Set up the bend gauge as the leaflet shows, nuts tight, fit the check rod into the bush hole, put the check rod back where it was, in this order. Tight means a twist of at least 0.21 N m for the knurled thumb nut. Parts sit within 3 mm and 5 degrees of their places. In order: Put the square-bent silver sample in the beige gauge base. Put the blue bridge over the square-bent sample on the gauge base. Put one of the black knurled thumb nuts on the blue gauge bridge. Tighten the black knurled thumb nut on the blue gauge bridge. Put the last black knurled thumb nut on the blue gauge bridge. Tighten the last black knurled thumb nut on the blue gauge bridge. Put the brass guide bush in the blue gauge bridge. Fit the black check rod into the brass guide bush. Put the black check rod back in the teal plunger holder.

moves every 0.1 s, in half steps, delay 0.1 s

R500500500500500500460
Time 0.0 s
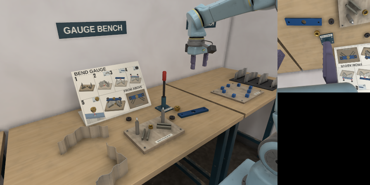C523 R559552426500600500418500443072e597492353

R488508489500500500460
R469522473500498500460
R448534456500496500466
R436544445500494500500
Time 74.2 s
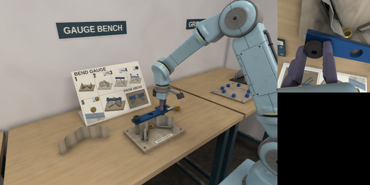C523 R525602425500600500446500416028e576504380

R495500511501614498500
R496500512501616498500
R500500513501614498500
R503500513501616498500
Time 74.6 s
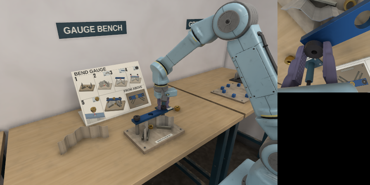C523 R523602428500600500400500496028e570505377

R505500512500614500500
R508500511498616499500
R512500508499614497500
R512500506499614497500
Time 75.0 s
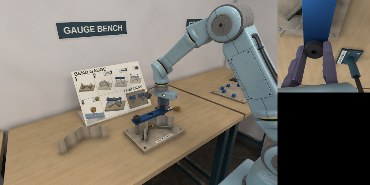C523 R524602430499600500425499566028e566505375

R514502503498612499500
R515502501498616499500
R514502498498614499500
R514502494498612499500
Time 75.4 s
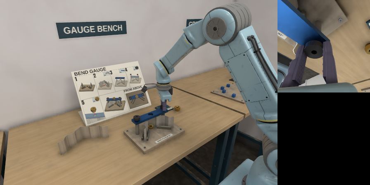C523 R527602431500600501501499600028e562506371

R513502491498616499500e483502480
R512502490498606499500
R506502492498580499500
R504502493498550499500
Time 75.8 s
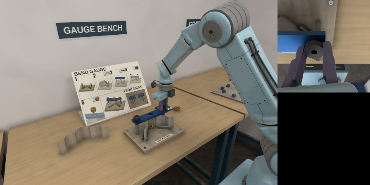C523 R530602430500600501577500564028e557507366

R502502496498522499500
hold
hold
R501502498500498500515
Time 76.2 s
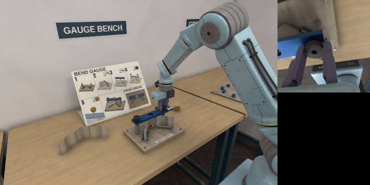C523 R530602430500600500583500556028e556507365

R501502498500498500510
hold
hold
R498500504500478500500
